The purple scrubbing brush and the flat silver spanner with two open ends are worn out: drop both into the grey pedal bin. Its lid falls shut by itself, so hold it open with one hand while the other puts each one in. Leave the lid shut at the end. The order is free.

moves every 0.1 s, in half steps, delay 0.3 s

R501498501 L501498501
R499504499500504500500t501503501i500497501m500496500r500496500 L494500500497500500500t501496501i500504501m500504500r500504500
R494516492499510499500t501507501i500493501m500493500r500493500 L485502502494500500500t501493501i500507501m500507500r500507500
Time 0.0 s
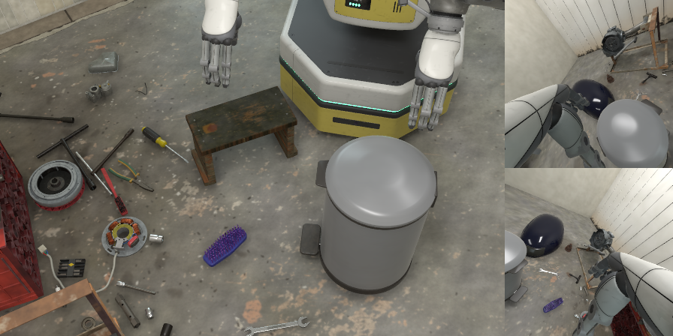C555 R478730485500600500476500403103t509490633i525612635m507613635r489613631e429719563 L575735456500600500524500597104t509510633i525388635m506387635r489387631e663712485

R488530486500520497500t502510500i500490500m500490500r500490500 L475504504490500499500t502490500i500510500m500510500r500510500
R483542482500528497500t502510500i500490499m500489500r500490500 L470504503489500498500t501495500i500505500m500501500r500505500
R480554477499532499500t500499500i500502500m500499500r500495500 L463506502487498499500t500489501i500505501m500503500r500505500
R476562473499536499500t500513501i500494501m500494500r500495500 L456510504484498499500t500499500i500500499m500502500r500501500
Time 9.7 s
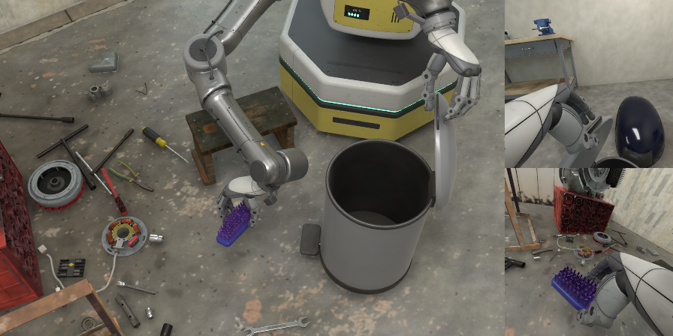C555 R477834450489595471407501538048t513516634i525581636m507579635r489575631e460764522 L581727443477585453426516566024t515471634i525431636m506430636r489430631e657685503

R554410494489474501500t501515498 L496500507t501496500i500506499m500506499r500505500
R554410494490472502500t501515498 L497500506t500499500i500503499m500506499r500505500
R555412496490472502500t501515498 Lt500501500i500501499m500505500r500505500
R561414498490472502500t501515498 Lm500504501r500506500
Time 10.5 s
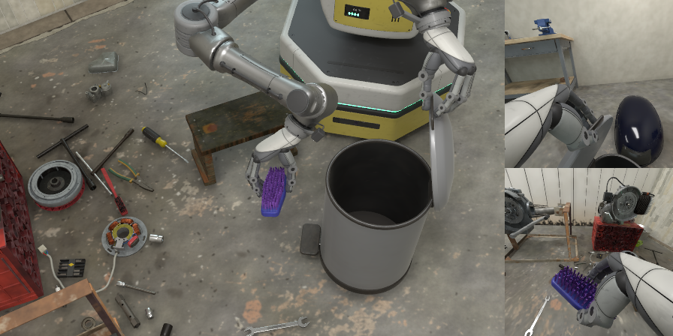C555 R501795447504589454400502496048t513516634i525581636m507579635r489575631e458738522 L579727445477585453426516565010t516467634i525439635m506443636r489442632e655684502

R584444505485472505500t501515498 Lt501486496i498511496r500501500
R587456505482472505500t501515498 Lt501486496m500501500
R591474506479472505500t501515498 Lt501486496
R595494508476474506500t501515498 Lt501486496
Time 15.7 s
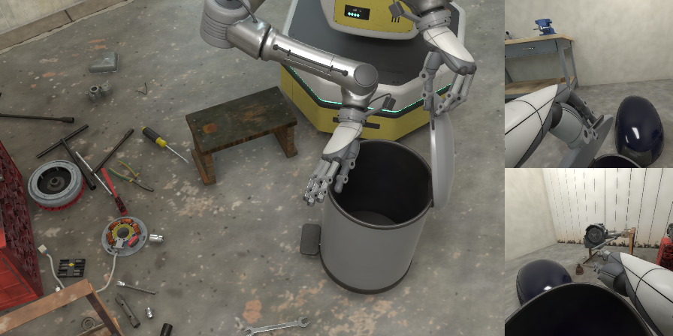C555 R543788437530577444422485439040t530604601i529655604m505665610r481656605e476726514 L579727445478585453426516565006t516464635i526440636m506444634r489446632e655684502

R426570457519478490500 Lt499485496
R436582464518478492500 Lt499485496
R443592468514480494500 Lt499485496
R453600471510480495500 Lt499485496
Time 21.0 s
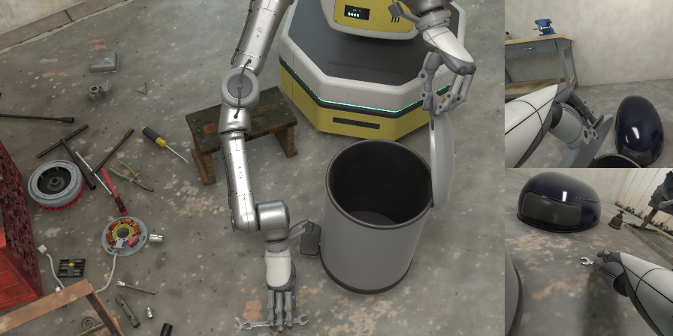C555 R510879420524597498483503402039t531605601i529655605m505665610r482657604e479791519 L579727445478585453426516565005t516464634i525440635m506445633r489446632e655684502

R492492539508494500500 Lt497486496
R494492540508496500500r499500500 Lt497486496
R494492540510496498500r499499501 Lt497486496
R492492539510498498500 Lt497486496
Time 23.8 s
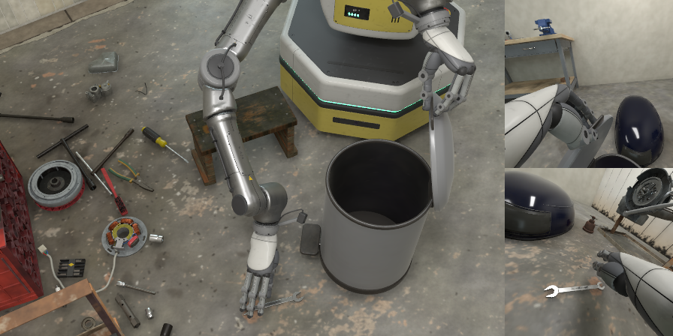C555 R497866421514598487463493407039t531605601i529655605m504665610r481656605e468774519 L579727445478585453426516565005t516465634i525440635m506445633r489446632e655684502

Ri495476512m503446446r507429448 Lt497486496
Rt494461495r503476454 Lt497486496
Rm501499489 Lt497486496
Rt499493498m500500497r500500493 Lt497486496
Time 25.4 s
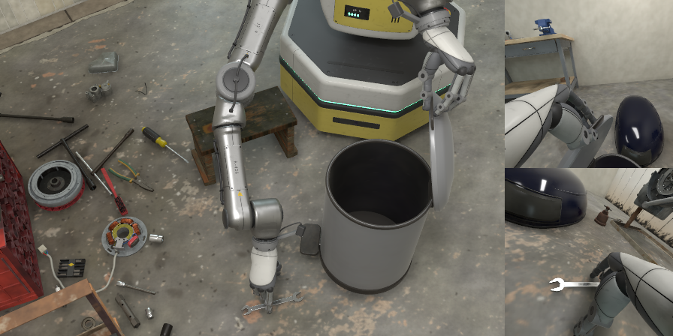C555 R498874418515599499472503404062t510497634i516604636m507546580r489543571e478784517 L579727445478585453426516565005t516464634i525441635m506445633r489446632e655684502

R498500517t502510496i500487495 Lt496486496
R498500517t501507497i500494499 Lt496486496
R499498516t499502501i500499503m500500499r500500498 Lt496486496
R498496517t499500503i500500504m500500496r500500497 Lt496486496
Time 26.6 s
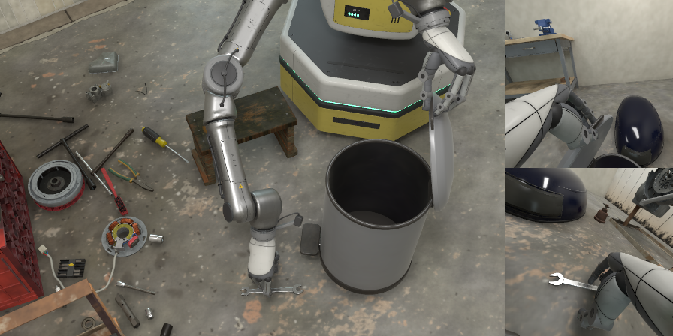C555 R497875426515599499472503404033t513517631i517585633m507547575r489544566e469780520 L579727445478585453426516565005t516464635i525440635m506445633r489446632e655684502

R500480494493498499500t499502500i500497500m500500498 Lt496486496
R499472483489496501500t499503500i500497500r500501498 Lt496486495
R499470477489496501500t499492501i500507500m500500501r500500501 Lt496486496
R497476476490498499500t499494497i499505496m500500508r500499507 Lt496486496
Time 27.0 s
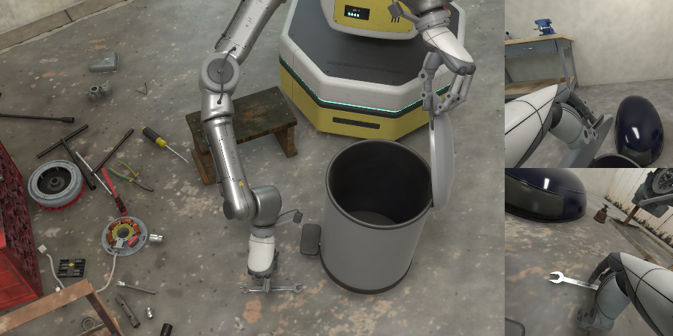C555 R497874427515599498472502404033t513517631i517585632m507547573r489545565e467779521 L579727445478585453426516565005t516464635i525440635m506445633r489446632e655684502

R500484479493498499500t500499493i499500492 Lt496486496
R501492487t502506491i500493492r500499505 Lt496486496
R500494494497500500500t502509494i501491496 Lt496486496
Rt502509497i501490499 Lt496486496
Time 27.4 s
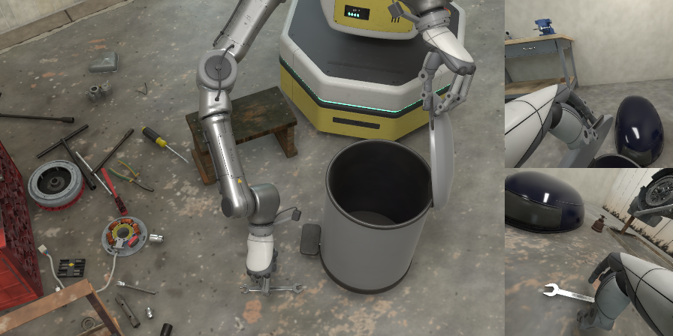C555 R496869422515598491474495403038t513513631i517588631m507547575r489544566e466777521 L579727445478585453426516565005t516464634i525440635m506445633r489446632e655684502

Rt501507499i500494500 Lt496486496
Ri501495500 Lt496486496
Rt500503500 Lt496486496
Rt499498501 Lt496486495
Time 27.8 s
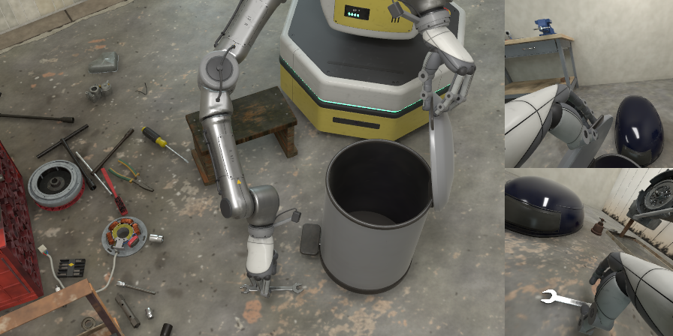C555 R497868421515598489475493403024t515522623i517577624m507547580r489543571e467777520 L579727445478585453426516565005t516464635i525440635m506445633r489446632e655684502

Rt500501499i501495498m500500499r500500499 Lt496486495
Rt500502500i499500500m500499500r500501500 Lt495486496
Rt500504499i500499499r500501500 Lt495486496
R500500500500498500500i499502500m500500501r500500501 Lt495486496
R500508503500494500500t500501500i500501500 Lt495486496
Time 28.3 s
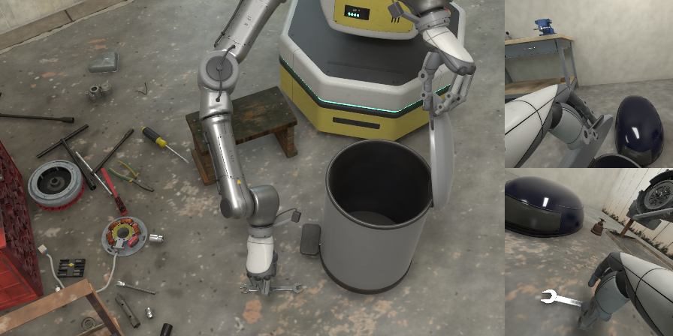C555 R496868421515598489475493403018t515525623i518572624m507547580r489543571e467777520 L579727445478585453426516565005t516464634i525441635m506445633r489446632e655684502

R502518504500490500500 Lt495486496
R502528504500488500500 Lt495486496
R502530504499490499500 Lt495486496
R502530504499494499500 Lt495486495
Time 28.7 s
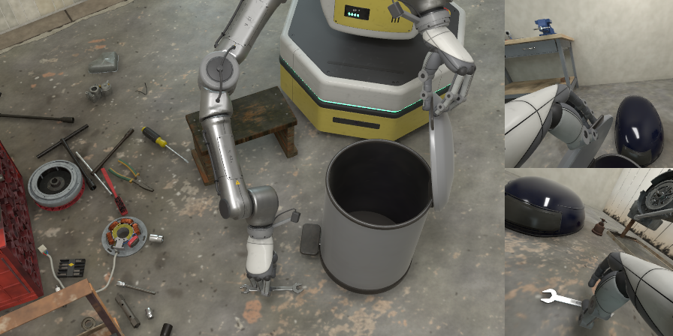C555 R496869421515598490477493403015t516528622i518572623m507547580r489544572e467778521 L579727445478585453426516565005t516465634i525441635m506445633r489446632e655684502

R499522501 Lt495486495
R499514501499498501500 Lt495486495
R501506501 Lt495486496
R501502501 Lt495486496
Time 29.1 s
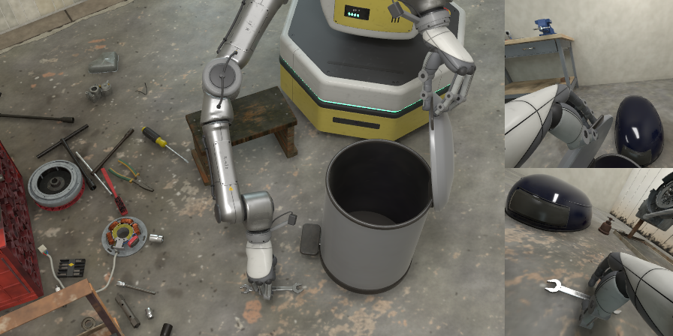C555 R497875421516598491484494401015t516528622i518572623m507547580r489544572e469785522 L579727445478585453426516565005t516464634i525440635m506445633r489446632e655684502

Lt495486496
Lt495486496
Rt500504500i500496500 Lt495486496
Rt501505500 Lt495486496
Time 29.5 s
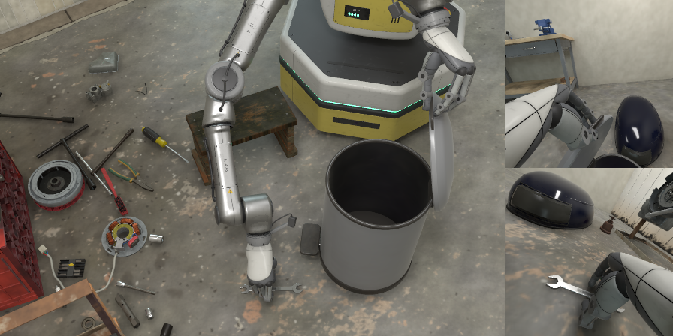C555 R497878421516598491485493401015t516528622i518572623m507547580r489544572e470787523 L579727445478585453426517565005t516465634i525441635m506445633r489446632e655684502

Ri501495500 Lt495486496
Rt501505500i501495500 Lt495486496
Rt501504500i501495500 Lt495486495
Rt501504500i500495500 Lt495486495
Rt501504500i500495500 Lt495486495
Rt501504500i500495500 Lt495486496
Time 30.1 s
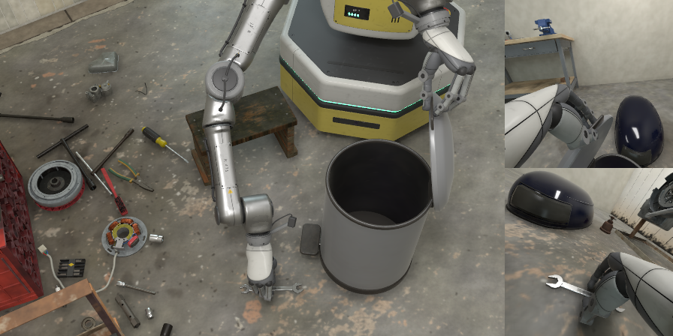C555 R497878421516598491485493401007t517533622i519567624m507547580r489544572e470787522 L579727445478585453426516565005t516465634i525441635m506445633r489446632e655684502

Rt501504500i501495500 Lt495486496
Rt500499500i500499500 Lt495486496
Rt500503499i500497498m500500499r500500499 Lt495486496
Rt500505498i500495497m500500497r500500497 Lt495486496
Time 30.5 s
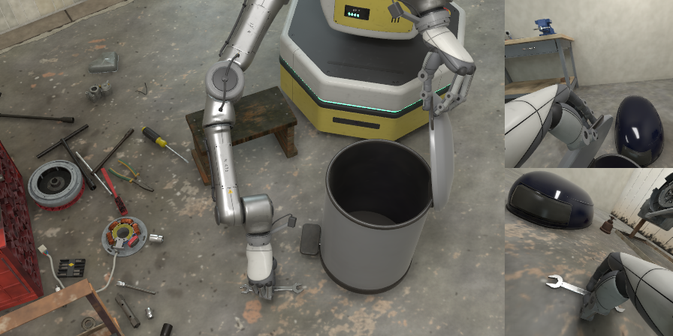C555 R497878421516598491485493401000t518538622i519562624m507547580r489544572e470787523 L579727445478585453426517565005t516465634i525441635m506445633r489446632e655684502

R501494501t500505499m500500496 Lt495486496
R501488501i501495498r500500497 Lt495486495
R501482501t500505498m500500497r500500497 Lt495486495
R500476500t500507497i501493497m500500497r500500497 Lt495486495
R501468501m500500497r500500497 Lt495486496
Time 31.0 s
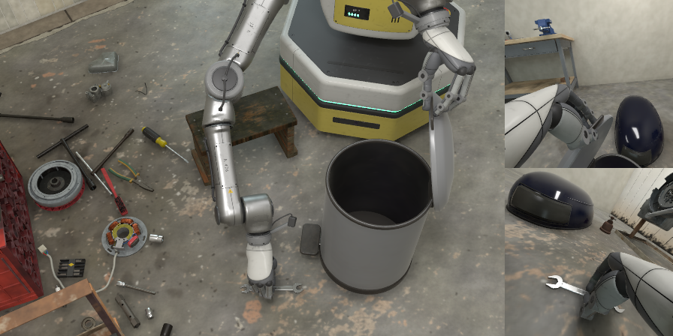C555 R497877421516598491485493401000t518539622i519561624m507547577r489544569e470787522 L579727445478585453426516565005t516465634i525441635m506445633r489446632e655684502

R499460501t500505499i501495498m500500497r500500497 Lt495486496
R501456501t500504499i501496498m500500497r500501498 Lt495486496
R501458501t500504499 Lt495486496
R501472501r500501500 Lt495486496
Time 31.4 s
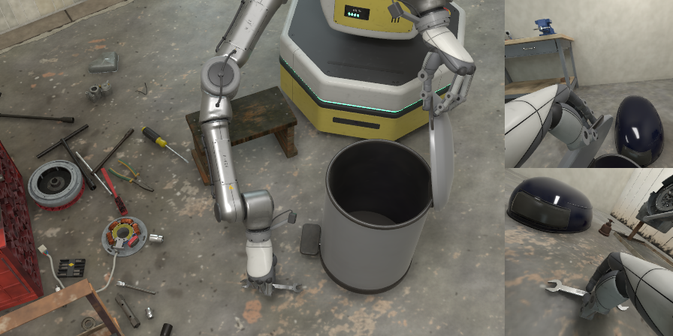C555 R497872421516598490485493401000t518539622i519561624m507547573r489544565e468783522 L579727445478585453426517565005t516465634i525441635m506445633r489446632e655684502

R501486501m500500501 Lt495486496
Lt495486495m500501499
Lt495486495
Re503500497 Lt495486496
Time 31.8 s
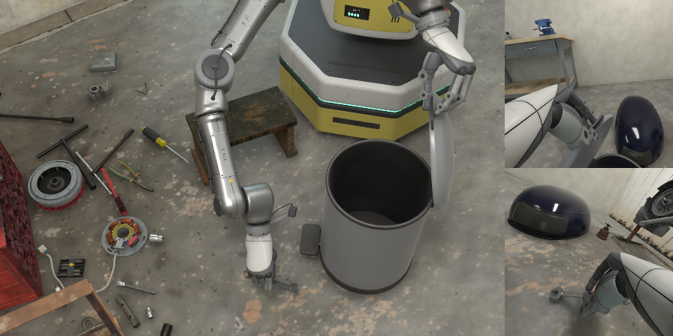C555 R497865421516598490485493401000t518539623i519560624m507547571r489545564e465777522 L579727445478585453426517565005t516465634i525441635m506445633r489446632e655684502

R501484499 Lt495486496
R503464497499502499500 Lt495486496
R504438496500504497500 Lt497486496i498510497m500500501
R507418493500504497500 Lt497486496
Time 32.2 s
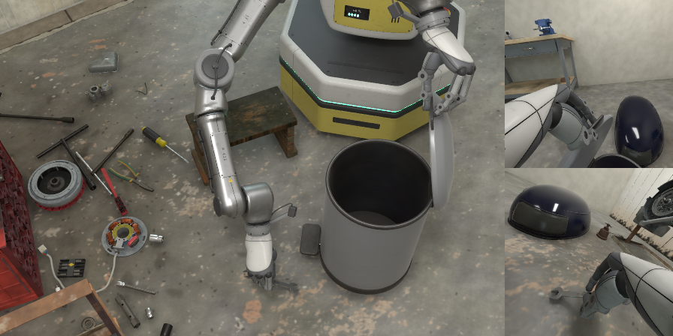C555 R497865421516598491485493401000t518539623i519560624m507547572r489545564e465776522 L579727445478585453426517565005t516465634i525441635m506446633r489446632e655684502

R507402490499504499500t500505498 Lt496486496i498511496m500499501
R509394490497504497500t501506498i501495498m500501499r500501499 Lt496486496
R511390491t501507497i501494497m500501498r500501498 Lt497486496
R512390492500502497500t501508497i501493497m500501497r500501498 Lt497486496
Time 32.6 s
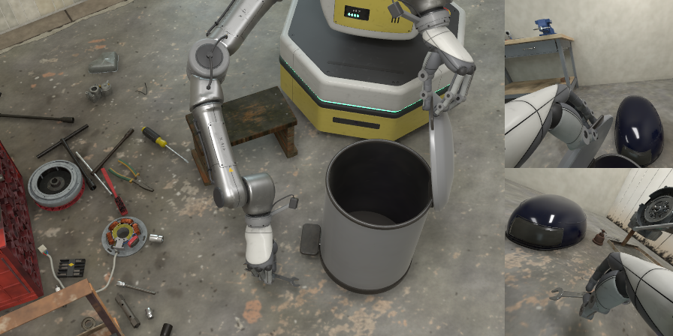C555 R498851420517598489482492402000t518539623i519560624m507547572r489545564e462768521 L579727445478585453426517565005t516465634i525440636m506446633r489446632e655684502

R514392494500502497500t501508497i501492496r500501498 Lt497486496i498510496
R512392495499502499500t501508497m500500498 Lt497486496
R517390496499502499500t501508497 Lt497486496
R521390497499500499500t501508497r500500499 Lt497486496i498511496
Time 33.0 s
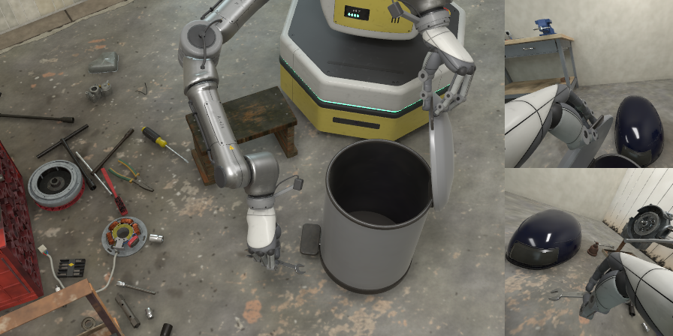C555 R500828417519597487480491403000t518539622i519561624m507548569r489546562e458754522 L579727445478585453426517565006t516465634i525441636m506445633r489446632e655684502

R524394500499498499500 Lt497486496
R526394504 Lt496486496
R532394507499496499500e509446502 Lt496486496
R537396509499494499500 Lt497486495
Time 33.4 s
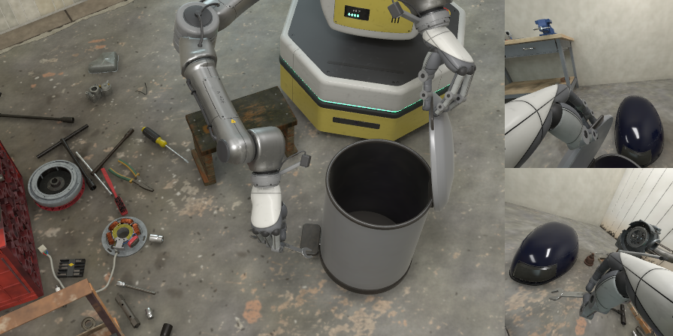C555 R504804417519597485479490403000t518539622i519561624m507548568r489547561e457742523 L579727445478585453426517565006t516464634i525441636m506445634r489446632e655684502

R543402515499492499500 Lt497486496
R548408522500492497500 Lt497486496
R558418528498490496500 Lt496486496
R568434535497488497500 Lt497486496
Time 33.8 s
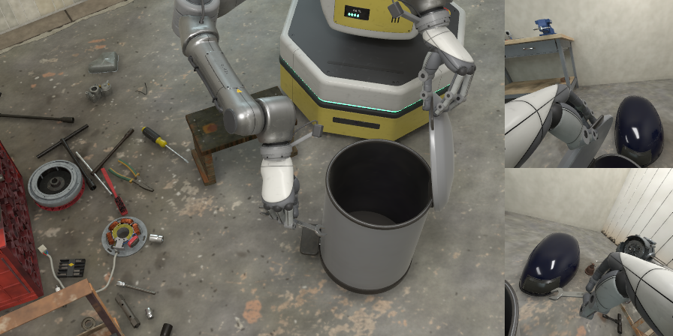C555 R511782418521597485482489402000t518539622i519561624m507548568r489547560e459730524 L579727445478585453426517565005t516464634i525440636m506445634r489446632e655684502

R577456543497486497500 Lt497486496
R582476549497486497500 Lt496486495
R584502554498486496500 Lt497486496
R582522552497488495500 Lt496486495
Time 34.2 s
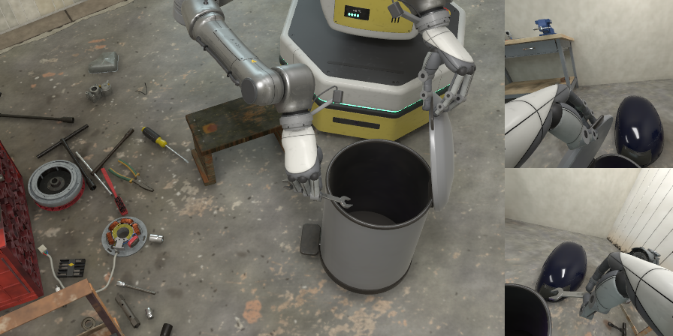C555 R525766425524596485489487401000t518539622i519561624m507548568r489547560e460721525 L579727445478585453426517565006t516464634i525440636m506445634r489446632e655684502

R578542551497490492500 Lt496486496
R572552549497492492500 Lt496486496
R560556544498494493500 Lt496486496
R553552537498496493500 Lt496486495
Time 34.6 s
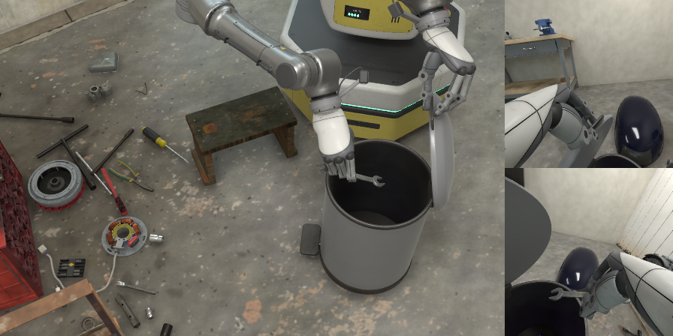C555 R543768436528595484498484401000t518539622i519561624m507548568r489547560e462719525 L579727445478585453426517565005t516464634i525440636m506445634r489446632e655684502

R538542529 Lt496486495
R525530520497500497500t500507497i501493496 Lt496486495
R515516511t500503499i500497499 Lt496486496
Rt500499500i500501500 Lt496486496
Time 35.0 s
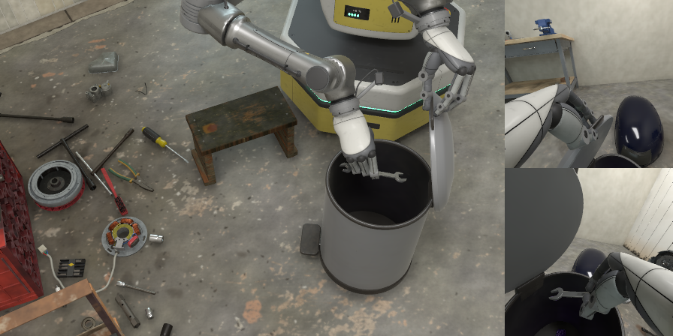C555 R556780445534593484501483402000t518539622i519561624m507548568r489547560e464723522 L579727445478585453426516565005t516464634i525441636m506445634r489446632e655684502

Lt496486496
Lt497486496
Rt500497500i500504500m500499504r500499504 Lt497486496
Rt499494500i499507500m500499506r500497507 Lt497486496
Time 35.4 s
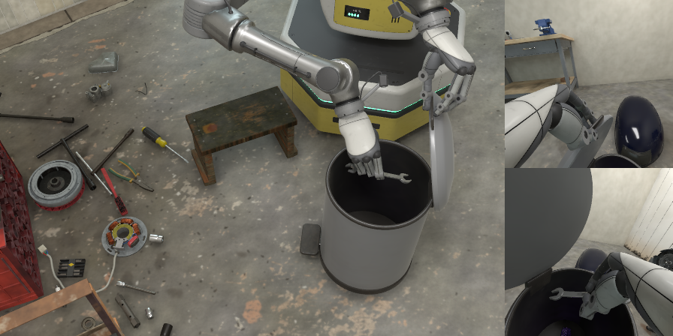C555 R559783447535592483501481402000t518539622i519561624m507548568r489547560e465725520 L579727445478585453426517565006t516465634i525441636m506445634r489446632e655684502

Rt499491500i499509499m500500506r500497507 Lt497486496
Rt498489500i498510499m500500507r500499506 Lt497486496
Rt499493500m500500506r500500504 Lt497486496
Rr500500503 Lt497486496
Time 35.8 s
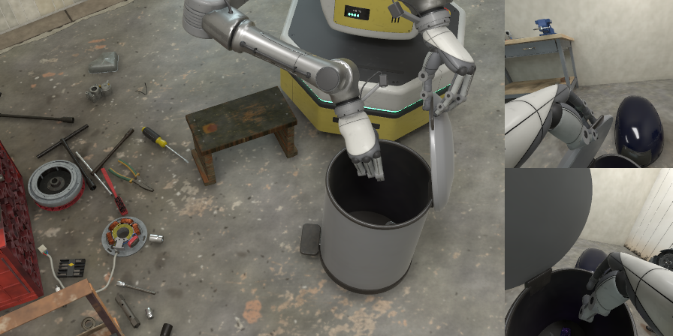C555 R559783447535592483501481402006t517535622i518567624m507547573r489544565e465725520 L579727445478585453426517565006t516465634i525441636m506445634r489446632e655684502

Ri500501500 Lt497486496
Lt497486496
Lt497486496
Rm499500501 Lt497486496
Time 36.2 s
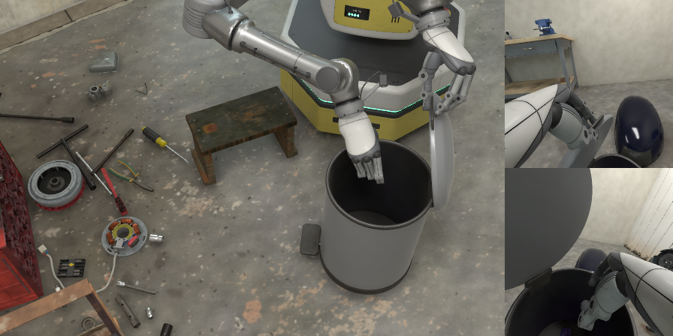C555 R559783447535592483501481402018t516526622i517575623m507547579r489543571e465725520 L579727445478585453426517565006t516464634i525441636m506445634r489446632e655684502

Lt497486496
Lt497486496
Ri500501500 Lt497488496i498510496
R487494502t499496500i499504500e495492506 Lt499494499i499505499
R470490503t499492500i499507500 Lt500501500i500499500
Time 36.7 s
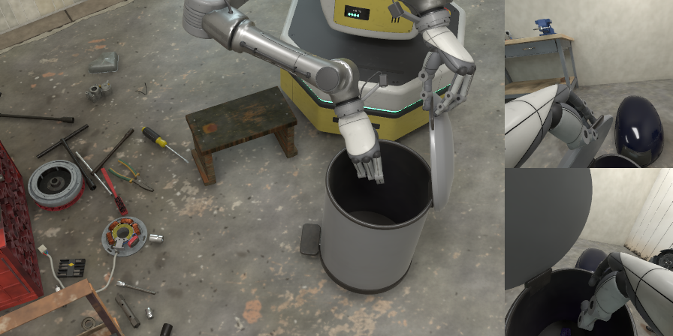C555 R559783447535592483501481402018t516526622i517575624m506547580r489543571e465725520 L579727445478585453426517565006t516464634i525441636m506445634r489446632e655684502

R449482506t498490503i499510503 L503498500m500499500r500499500
R431480508501500501500t498490506i500511507 L504498498t500499500i500501500m500501500r500501500
R418476510t497486509i500511509 L504498498i500501500m500499500r500499500
R408474509501500501500t498490508i500507508 L504498496t500499500i500500499
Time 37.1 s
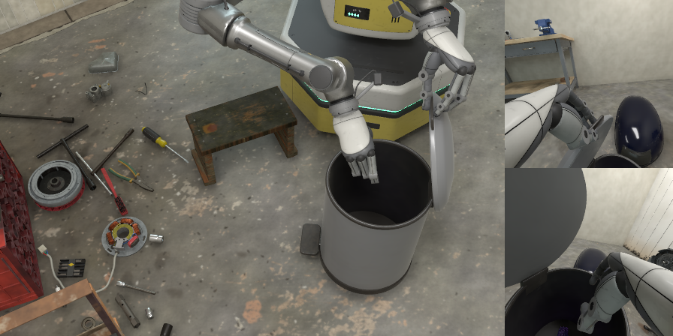C555 R554782447535592483501481402026t515521622i517580624m506547580r489543571e463723522 L579727445478585453426516565008t516466635i525440636m506445634r489446632e655684502

R401474511500502503500t498488505i500509505 L491502498498502496500t500502499i500496499m500495500r500495500
R402478514502502504500i500510502 L473508503495506490500t500499499i500495500m500496501r500497500
R403480515503502503500t499491500i500511500 L449514508491512484500t500501499i500494500m500495501r500496500e447488493
R403480515502504504500t499491500i500511499 L430522512489516477500i500497500m500496501r500497500e424488491
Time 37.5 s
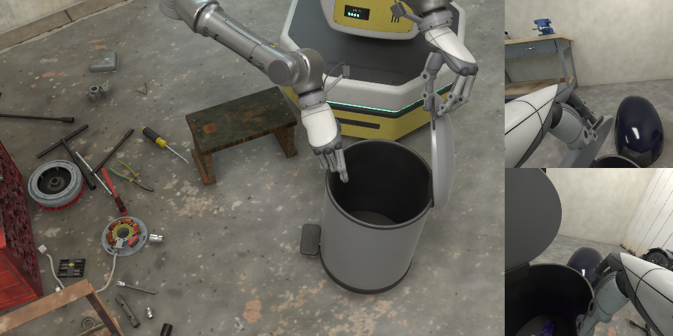C555 R535777449533593483500482402048t511506633i516594634m506547580r489543571e451722533 L580727444478585453426517566009t516467635i525440635m506444634r489445632e656684502

R403480515502504504500t498490499i500509499 L420532514489518474500t499504500i500496500m500492500r500492500e412494488
R402482517503504505500 L419540513489520474500t500501500i500499500m500495500r500492500
R402482517503506505500 L421544513487520472500t499503500i500497500m500493500r500490500
R403482515502506507500e474498552 L426550514487518472500t500501500i500499500m500497501r500494500
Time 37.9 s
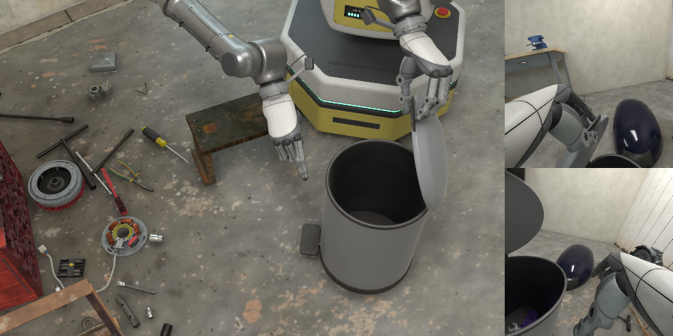C555 R514772452530594483498483402067t509495634i516609635m506547580r489543571e440721546 L568731446485585450436531571016t516468634i525434635m506438635r489440631e645682501

R404482514503506508500 L430556512487518472500t499505500i500495500m500495501r500494500
R404482514503506508500 L435558512487520472500t500503500i500497500m500498501r500498500
R404482514503506508500 L441562512487520472500t499506500i500494500m500495500r500496500
R404480514503506508500 L444566511489520474500t499504500i500498500m500498500r500498500
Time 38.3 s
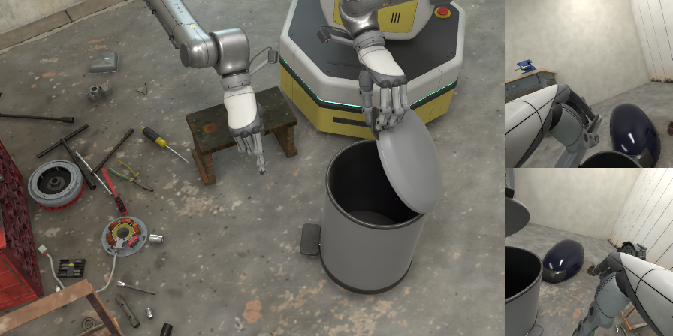C555 R492769455525595483495484401073t509490633i516612634m506547580r489543571e433721559 L551742448496582443456549575024t515471634i525430635m506431635r489430631e625683499

R410480510505506507500 L451568510489520474500t499506500i500496500m500495500r500495500
R418482510505504507500 L458570511487520472500t499506500i500495500m500493500r500493500
R434484508503504508500e497496516 L461572511487520472500t499509500i500492500m500491500r500491500
R451488507e499494510 L464574510489520474500t498512499i500490500m500490500r500490500
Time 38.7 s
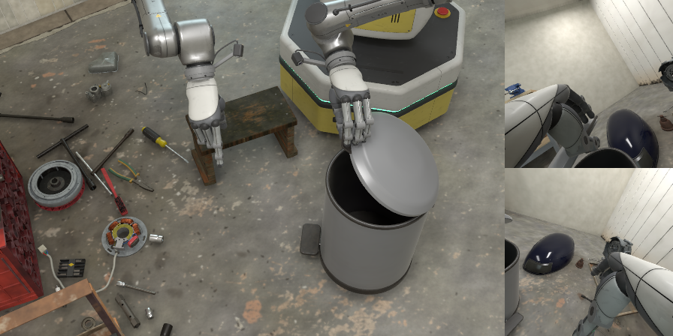C555 R470765458519597485492486401073t509490633i516612634m506547580r489543571e429722569 L538756450505577436479563575035t514477634i525425636m506426635r489426631e606688498

R472492504502502504500 L468572509487520475500t498514499i500489500m500489500r500489500
L471570509487520475500t498515499i500489500m500489500r500489500
R500496500 L476562508490516478500t498515499i500489500m500489500r500489500
L482554505493512483500t498513498i500491500m500491500r500491500
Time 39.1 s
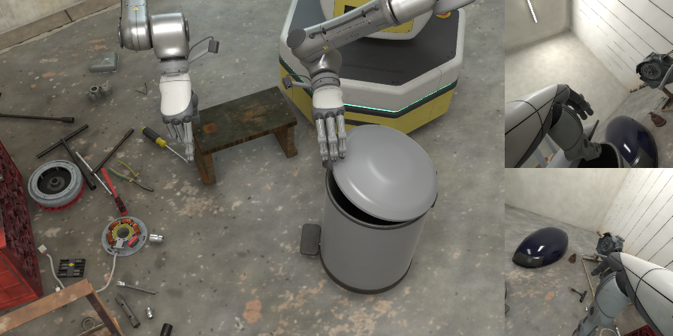C555 R456763459515598487490488401073t509490633i516612634m506547580r489543571e428721574 L529772451510569428505572570057t512489634i525415636m506415636r489415632e591696498

L485538505495508490500
L486524506497504495500t500501500
L484508509t501492502
R501498501 L479494511t501490502
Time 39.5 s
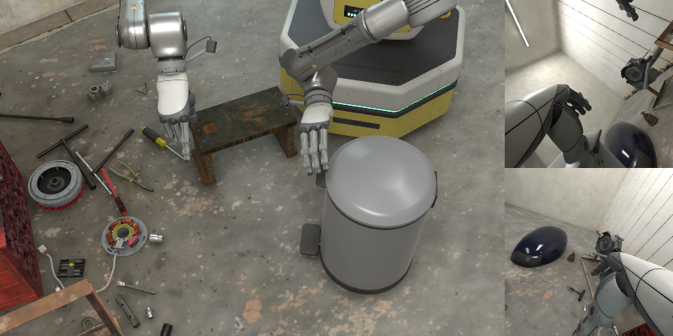C555 R456763459514598487489488401073t509490633i516612634m506547580r489543571e428721574 L524785452512562423523574563089t509507632i525402636m507402636r489402632e579705500

L478478512t501491502
L481464512t500498501i500497500m500497500r500497500
L485446511t499504500i500494500m500494500r500494500
L490428508t499508500i500491500m500491500r500491500
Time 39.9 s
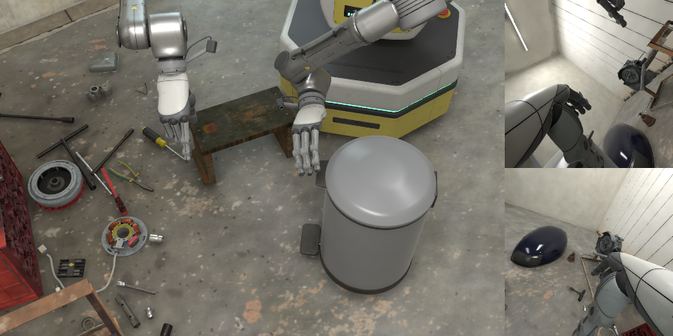C555 R456763459514598487489488401073t509490633i516612634m506547580r489543571e428721574 L520786454513561422525574562083t510501634i525401636m507401636r489401632e575708501

L492410506t499510499i500491500m500490500r500490500
L493402502m500492500r500492500
L494396500i500497499
L494398500
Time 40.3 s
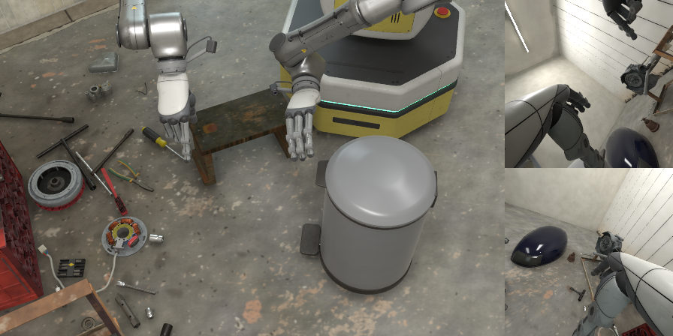C555 R456763459514598487490488401073t509490633i516612634m506547580r489543571e428721574 L517773456513561422525574562096t509505634i525392636m507393636r489393632e576700505

L496412502
L497434500i500499500
L499462501
L500484500
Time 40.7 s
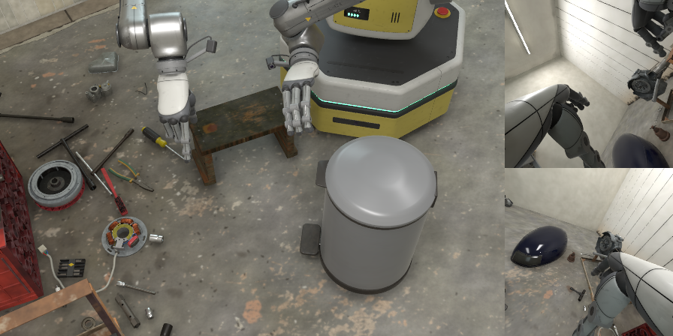C555 R456763459514598487489488401073t509490633i516612634m506547580r489543571e428721574 L515752456512561422525574562104t509510633i525388635m507387636r489387632e583687510

hold
hold
L501498501
hold
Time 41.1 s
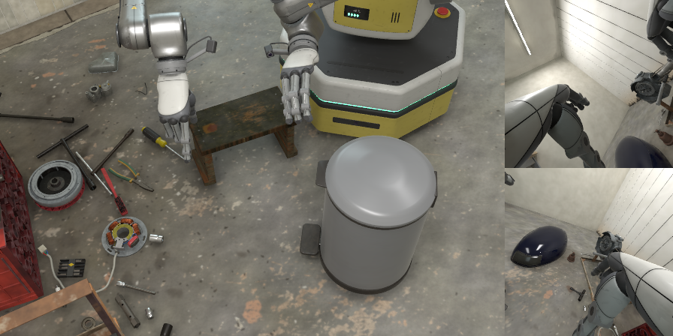C555 R456763459514598487489488401073t509490633i516612634m506547580r489543571e428721574 L515745456512561422525574562104t509510633i525387635m507387636r489387632e587683512

hold
hold
hold
hold
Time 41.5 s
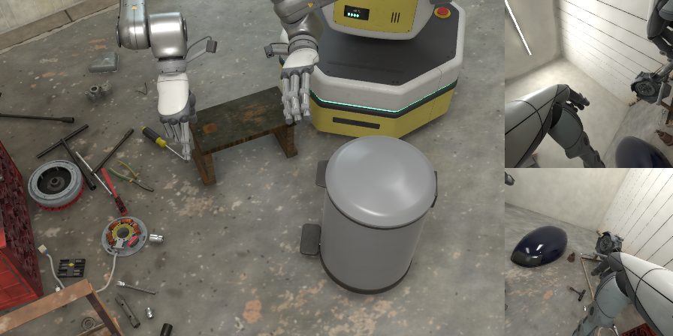C555 R456763459514598487489488401073t509490633i516612634m506547580r489543571e428721574 L515745456512561422525574562104t509510633i525387635m507387636r489387632e587683512

hold
hold
hold
hold
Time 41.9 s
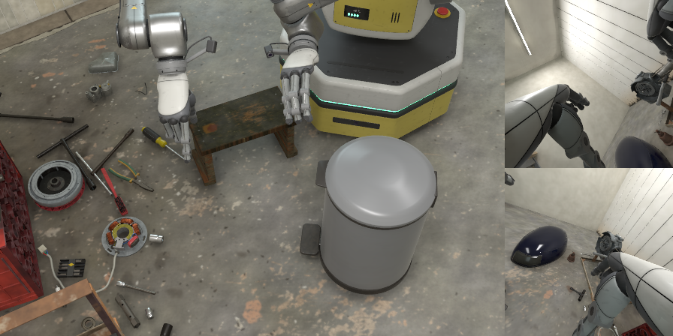C555 R456763459514598487489488401073t509490633i516612634m506547580r489543571e428721574 L515745456512561422525574562104t509510633i525387635m507387636r489387632e587683512

done
